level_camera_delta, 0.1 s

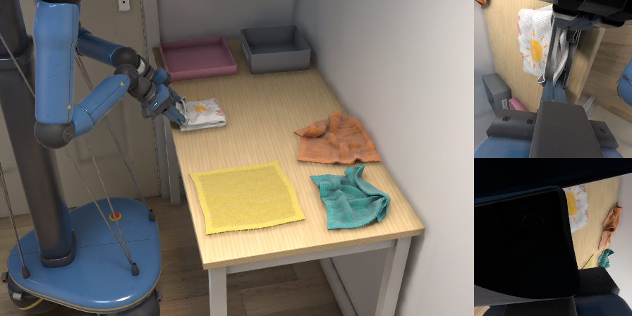R -181 1057 1626, 66 74 11, 73 -67 13, 4. L -198 1057 1735, 66 74 11, -73 67 -12, 5. Base. Camera 1093, 0 60 80, 100 0 0

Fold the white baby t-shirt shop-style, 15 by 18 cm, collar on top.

R498500500500500500502 L499500500500500500501 B500500500
